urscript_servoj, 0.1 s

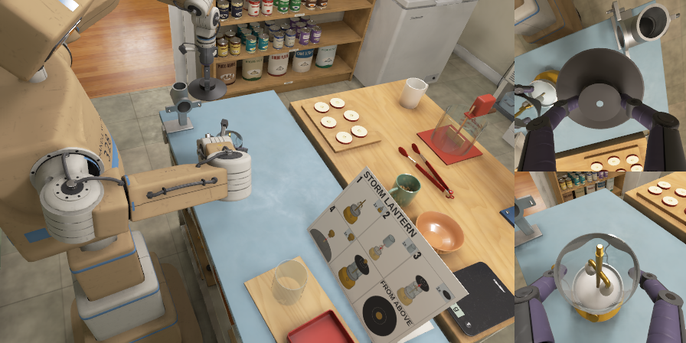R joints 81 1 -118 84 -14 -30 -161, 471 95 170, 51 57 -64, 75 -67 0, 84, tips 0 -54 146, 0 47 146. L joints 114 25 -126 74 -71 27 26, 476 309 279, 0 0 -100, 35 94 0, 48, tips 0 32 146, 0 -32 146. Torso joints 694. Base. Camera 100 -731 1059, 34 58 -74, 90 -43 8
servoj([1.4194, 0.0254, -2.0646, 1.4689, -0.2436, -0.5318, -2.8050]) # right
rq_move(85) # right
set_thumb([0.000, -0.054, 0.146]) # right
set_index([0.000, 0.047, 0.146]) # right
servoj([1.9878, 0.4404, -2.2014, 1.2889, -1.2418, 0.4778, 0.4527]) # left
rq_move(159) # left
set_thumb([0.000, 0.032, 0.146]) # left
set_index([0.000, -0.032, 0.146]) # left
set_torso([0.694])
set_base([0.000, 0.000, 0.0000])

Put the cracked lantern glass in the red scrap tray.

servoj([1.4701, 0.0404, -2.0254, 1.5216, -0.3100, -0.5369, -2.7591]) # right
rq_move(114) # right
set_thumb([0.000, -0.034, 0.146]) # right
set_index([0.000, 0.016, 0.142]) # right
rq_move(189) # left
set_thumb([0.000, 0.007, 0.138]) # left
set_index([0.000, 0.003, 0.133]) # left
set_base([0.000, 0.000, -0.0002])
